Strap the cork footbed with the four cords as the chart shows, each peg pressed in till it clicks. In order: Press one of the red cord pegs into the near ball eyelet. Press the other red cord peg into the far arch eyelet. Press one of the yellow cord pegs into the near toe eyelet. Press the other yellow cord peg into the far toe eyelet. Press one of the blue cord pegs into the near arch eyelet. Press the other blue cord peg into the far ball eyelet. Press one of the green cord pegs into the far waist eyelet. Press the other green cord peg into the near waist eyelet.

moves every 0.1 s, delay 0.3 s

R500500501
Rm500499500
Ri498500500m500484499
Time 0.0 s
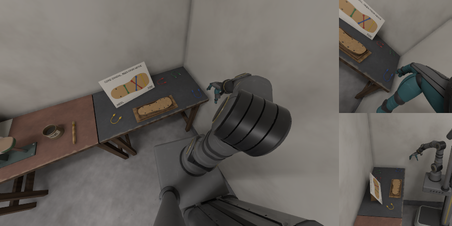C559 R562623356500600500475500597081t513490603i518589604m503590605e535540273

Ri496500500m500463488
Ri496500500m501452468
Ri497500500m502463463
Rm502483472
hold
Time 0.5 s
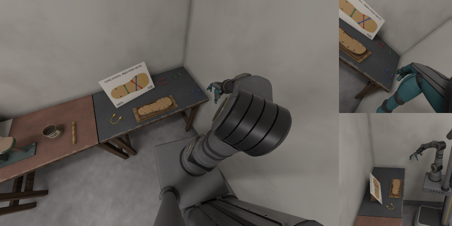C559 R562623356500600500475500597074t513490603i515589604m503563600e535540273

Rm500498494
Rm500500496
B504502506
B513509521
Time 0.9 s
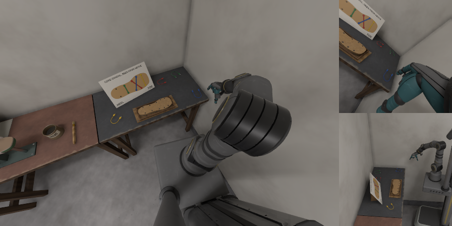C559 R562623356500600500475500597061t513490603i513589604m505537566e535540273

Rm500500499 B523517538
B531522550
B532522552
B527519545
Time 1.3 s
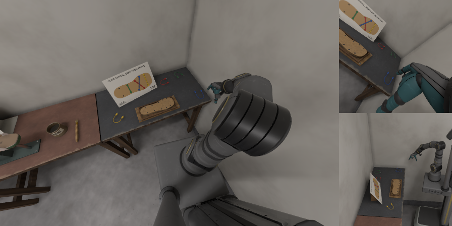C559 R562623356500600500475500597061t513489603i513589604m505537563e535540273

B517512529
hold
hold
hold
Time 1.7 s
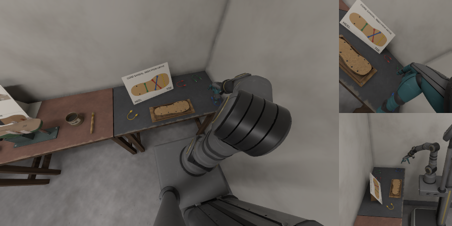C559 R563623356500600500475500597061t513489603i513589604m505537562e536540272

hold
hold
R493508518501500495500t500505501i500496501
R487517536503499489500t500510501i500490501
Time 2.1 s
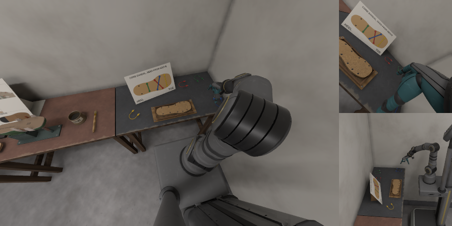C559 R562623356500600500475500597061t513489603i513589604m505537562e534540273

R480525551504499485500t500512501i500488501
R478527556504499483500t500513500i500487500
R477528557504500482500t500512500i500487500
R477528558505499482500t500512500i500487500
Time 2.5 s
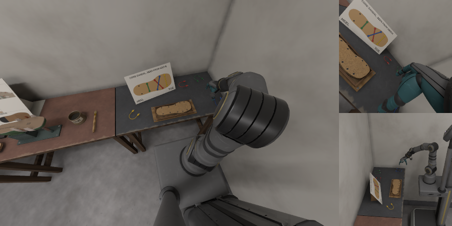C559 R560626363508600502474500597051t513496604i513582605m505537562e536540276

R476528559506499483500t500513500i500488500
R475528559506498483500t500511500i500488500
R475528559506498482500t500509500i500495500
R477527559507499482500t500508500i500495500
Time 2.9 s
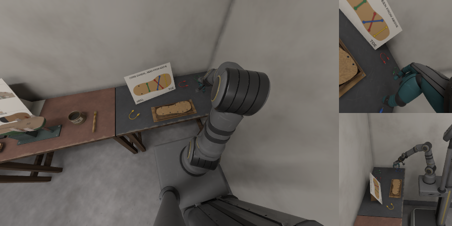C559 R553636383528596506474502596028t513511605i513566605m505537562e538543292

R478527558507499481500t500503500i500497500
R478528558507499481500i500499500
R478530557506498481500t500507498i500491498m500500499
R478532555506498482500t500502500i500499500m500500501
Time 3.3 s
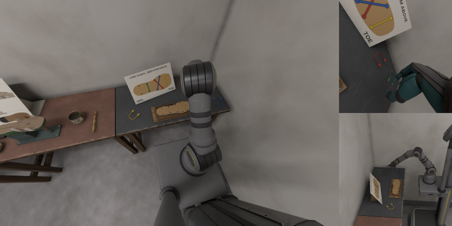C559 R545646403546588512473501596013t513521605i513558605m505537562e522553311

R481535545506498484500t500507498i500493498m500500499
R485536534505498486500t500498501i500503501m500500501
R491526519504499491500
R496514509
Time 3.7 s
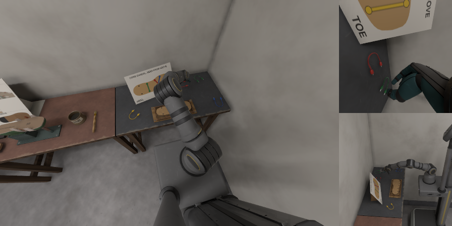C559 R539657423564575518472501596007t513525604i513553605m505537562e501578323

hold
hold
hold
R501513500500499500500
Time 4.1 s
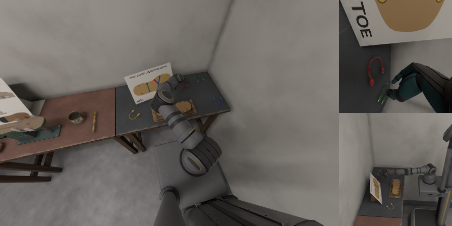C559 R536665430571567521471501596009t513524605i513555605m505537563e495599325

R502525500
R502534500
R502534500
R502528500
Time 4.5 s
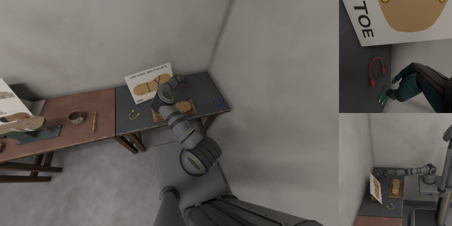C559 R536667430571567522470500596010t513524605i513555605m505537563e495600326

R502521500
R502511500
R501505500
hold
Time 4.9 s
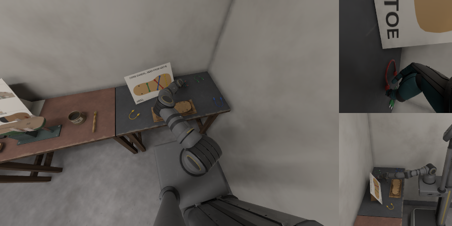C559 R536678430571567522470500595010t513524605i513555605m505537563e496609327

Ri499500500
R501501500
Rt501504500i500497500
Rt501506500i501495500
hold
Rt501506500i501494500
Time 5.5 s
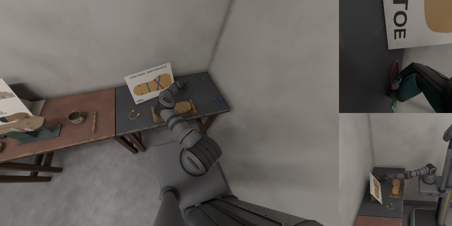C559 R536680430571567522470500595010t512524605i513555605m505537563e496612327

R501501500500500500500t501506500i501493500
Rt500506500i501493500
Rt500504498i501494498
Rt501507497i502490496m500500498
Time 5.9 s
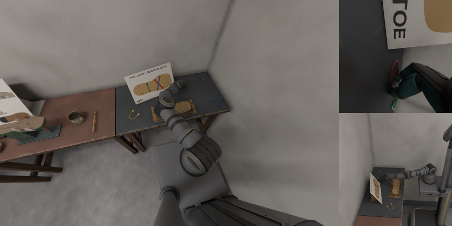C559 R536680430571567523470500595002t512529605i513552606m505537563e496611327

Rt501509497i502488496m500500497
hold
Rm500500497
hold
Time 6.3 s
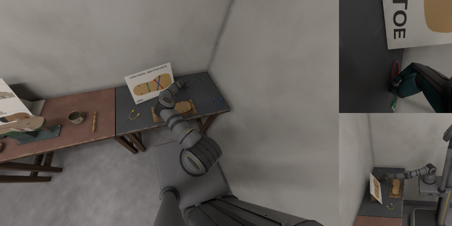C559 R536680430571567523470500595000t513533604i513548606m505537562e496612327

hold
R502490500499500503500
R502478500498499506500
R502461501496499512500
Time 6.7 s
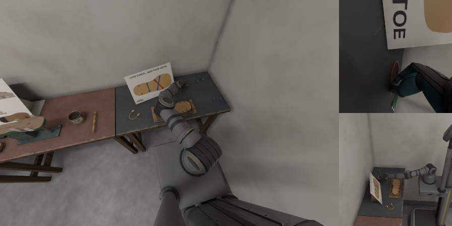C559 R536680430571567523470500595000t513533605i513547606m505537559e496612327

R502451500495499517500m500500499
R502443501493498520500m500500498
R502440499493498522500
R501440492493498522500
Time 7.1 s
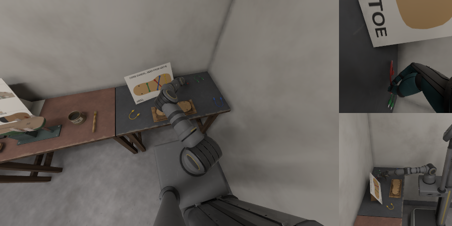C559 R537672430565573521469500595000t513533605i513546606m505537558e499601329

R500445481493498523500
R498457467492498523500
R497469455491498523500m500500501
R495482448491498523500e539461467
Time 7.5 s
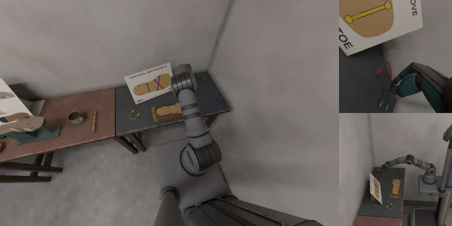C559 R536653428543589515468499595000t513533605i514546606m505537557e516576329

R494490444491498523500e536468467
R494496443491498523500
R495499443491498523500
R495500443491498523500
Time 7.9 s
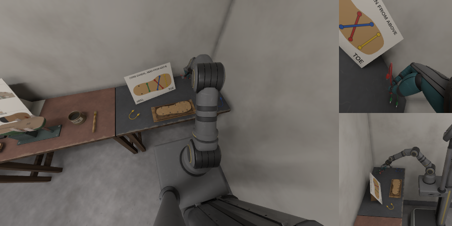C559 R534643413518598507466499594000t512533605i514546606m505537557e532559319

R495501443491498523500
R494501443491498523500
R495503443490499523500
R495505443490499523500
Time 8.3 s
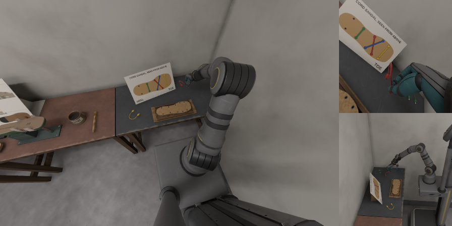C559 R532642392491600497464499593000t512533605i514546606m505537557e543551308

R495510445490499523500
R496522456490498523500
R498536469490498523500
R500547484491498520500
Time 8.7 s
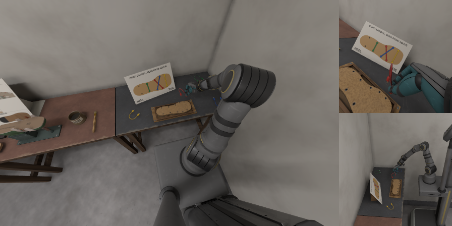C559 R529643372466593486462500593000t512533605i514546606m505537557e548547300

R501549494493499517500
R501542499
R501532500498500505500m500500499
R500518500
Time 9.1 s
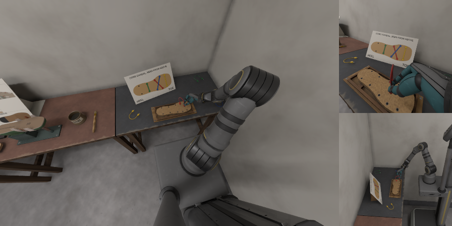C559 R528655361444579476460500592000t512533605i514546606m505537557e557553305

hold
hold
hold
Rm500500499
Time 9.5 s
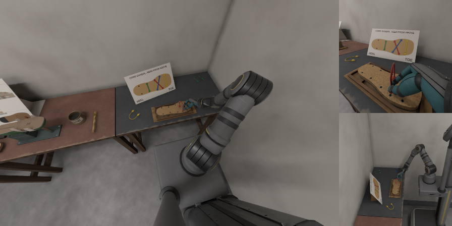C559 R528665361439574473460500592000t512533605i514546606m505537557e565564313

R499501500
R499502500
R499503500
R500503500
R500504500
R500504500m500500499
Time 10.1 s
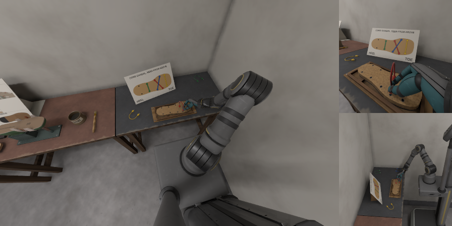C559 R528666361439574473460500592000t512533605i514546606m505537556e565564314

R500504500
R500504500
R500505500
R500506500m500500501
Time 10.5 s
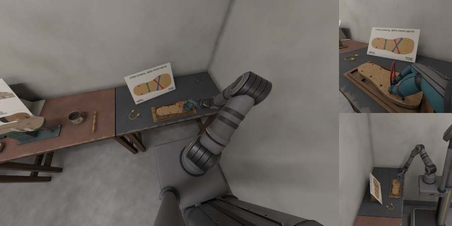C559 R528667361439574473460500592000t512533605i514546606m505537556e566565314

R500507500
R499508500m500500502
R499509500
R499509499
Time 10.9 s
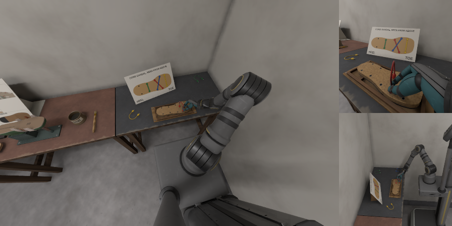C559 R528668361439574474460499592000t513533605i514546606m505537555e566566315

R499509499m500500501
hold
hold
hold
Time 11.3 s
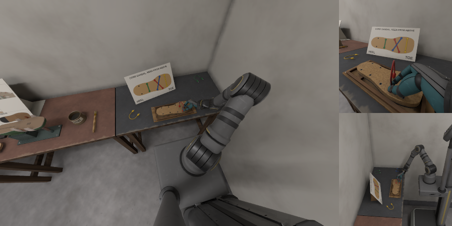C559 R528669361438574474460499592000t513533605i514546606m505537557e567567316

hold
hold
R500501500t500507498i501493498m500500501
R500498500t500500499i500499499m500500502
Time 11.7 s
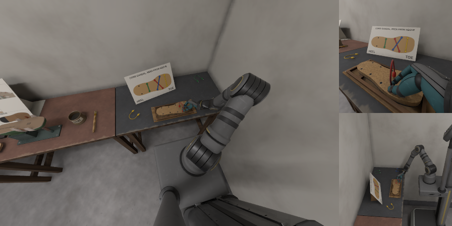C559 R528670361438574474460499592000t513533605i514546606m505537558e567567316

R500497501t500493500i499506500m500500504
R501496501t500491500i499509500m500500504
R505490502500499498500t500491500i499509499
R509485504501498496500t500495500i499505500
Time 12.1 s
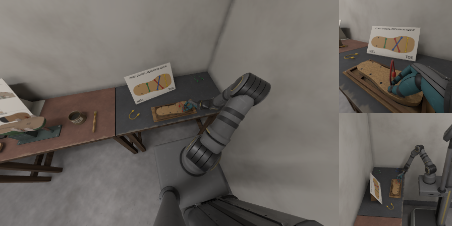C559 R528669361439574474460499592000t513533605i514546606m505537558e567567315

R512480506503496490500
R512478507504494485500
R510476506504492481500
R507474505505491480500
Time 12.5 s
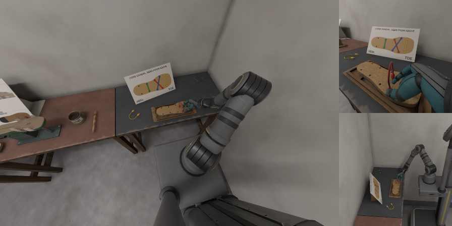C559 R529666361441576473459500591010t513524604i513555605m505537562e565564314

R501474503505491479500
R494475503506491479500
R485480503506491480500
R478486504506491480500
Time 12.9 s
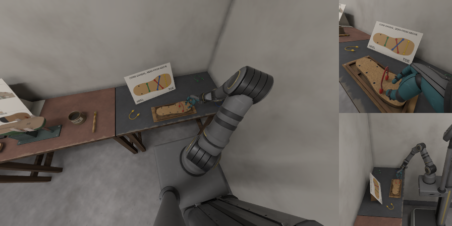C559 R534659363459587473452504587010t513523604i513555606m505537562e557555309

R473492505506491480500
R471496505507491480500
R471499505507492480500
R471501505508492481500
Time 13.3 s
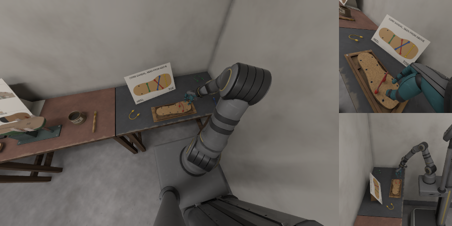C559 R531652365485596477444511582010t513523604i513555606m505537562e546548302

R471503505508492481500
R472506505509491481500
R478512503509491481500
R485518502509491481500
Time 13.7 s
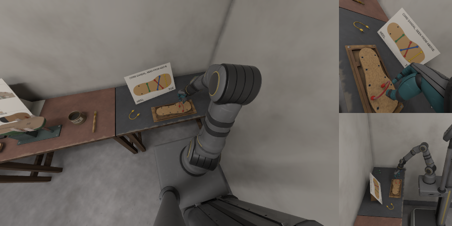C559 R521651366511598486440518578010t513523604i513555606m505537562e538545299

R494523502509491482500
R501525502510491482500
R508525502511491482500
R511523502510491482500
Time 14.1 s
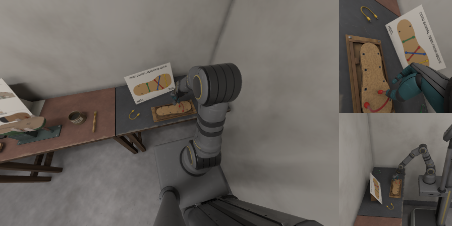C559 R514655368534594498437525573010t513523604i513555606m505537562e527546300

R512519504508494487500
R511515504
R508510503502499497500
hold
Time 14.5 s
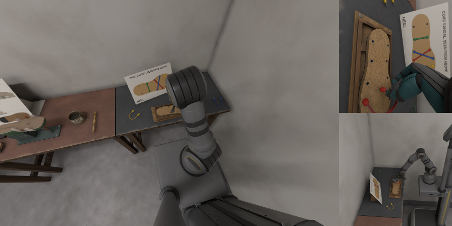C559 R516663369553584514434530570010t513523604i513555606m505537562e510551301

hold
hold
R501500500t500503500i501496500
Rt500505500i501494500
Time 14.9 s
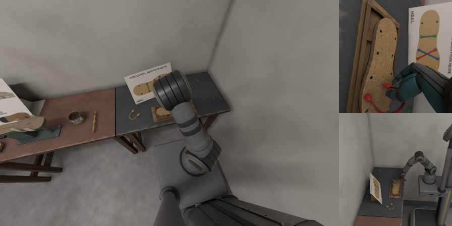C559 R519667370558579519434531569010t513523604i513555606m505537562e504555303

Rt500505500i501493500
R501500501t500505500i501493500
Rt500504500i501493500
Rt500504500i501493499
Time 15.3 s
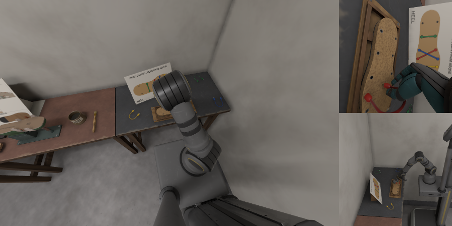C559 R519667370558579519435531569005t513526605i513551606m505537562e504555303

Rt500505500i500497499
Rt500503499i500495498
Rt501508497i502490496m500500499
Ri502489497m500500497
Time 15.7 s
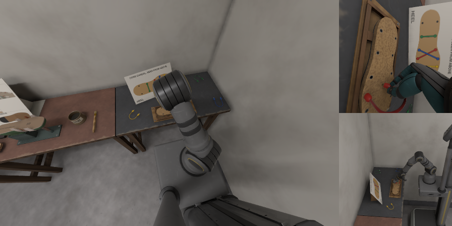C559 R519667370558579519435531569000t513530605i514546606m505537562e505555303

hold
Rm500500497
hold
hold
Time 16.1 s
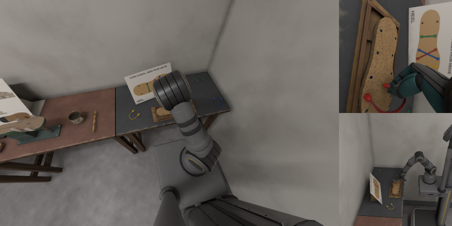C559 R519667370558579519434531569000t513530605i515544606m505537561e505555303

R499496501503500503500
R496493502507500506500
R492492505511500509500
R489494507514500511500
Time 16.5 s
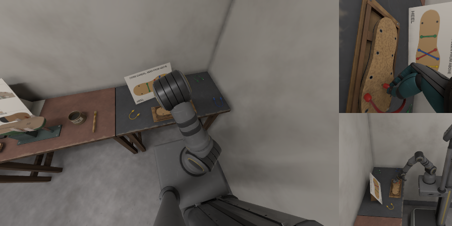C559 R519667370558579519434531569000t513529605i515542605m506537558e505555303

R487496508515500512500
R488498507515500511500
R492499505510500508500
hold
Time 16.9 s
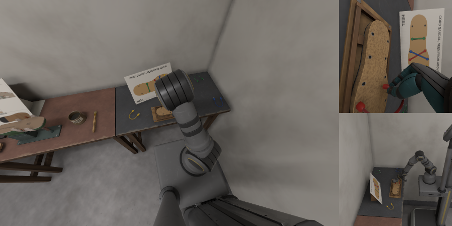C559 R516665372549582530432514572000t513529605i515542605m506537558e506554302

hold
hold
hold
R500501502
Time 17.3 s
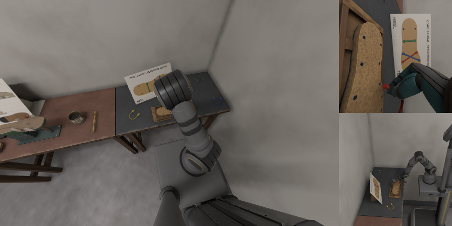C559 R513665374541582539432500573000t513529605i515542605m506537558e505555303

R499502503
R498503504
R498504503
R499504502
R500504501
R501503501
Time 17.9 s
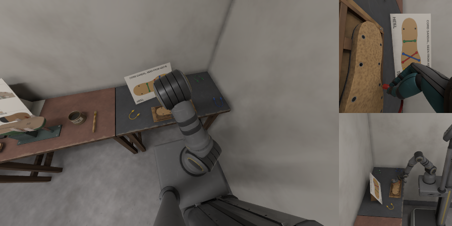C559 R512665375541582539431500573000t513529605i515542605m506537558e505556304

R501503500
R501504500
R501505499
R501506500
